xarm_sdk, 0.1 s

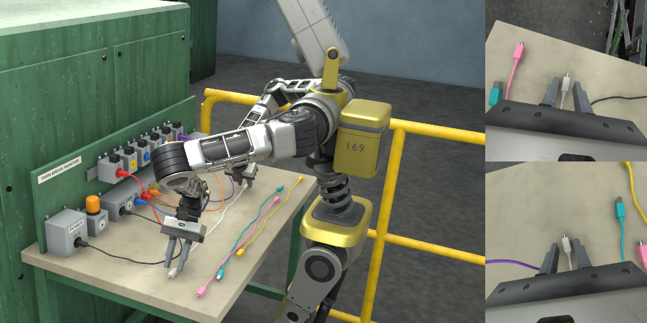R 361 -249 29, 2 -59 -81, -100 -4 1, 29. L 321 320 28, -4 59 -81, 100 7 0, 28. Base. Camera -263 1305 809, 35 -85 -38, -91 -40 6
right.set_servo_cartesian([361.4, -249.2, 28.9, 179.3, -36.2, -87.0])
right.set_gripper_position(221)
left.set_servo_cartesian([320.9, 320.2, 28.1, -179.9, -36.0, 94.0])
left.set_gripper_position(213)
base.move(0.0, 0.0, 0.0)

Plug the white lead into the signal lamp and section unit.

right.set_servo_cartesian([361.8, -250.1, 22.9, 179.3, -36.2, -87.5])
right.set_gripper_position(0)
left.set_servo_cartesian([320.9, 320.2, 21.1, -179.9, -36.0, 94.0])
left.set_gripper_position(0)
base.move(0.1, 0.0, 0.0)
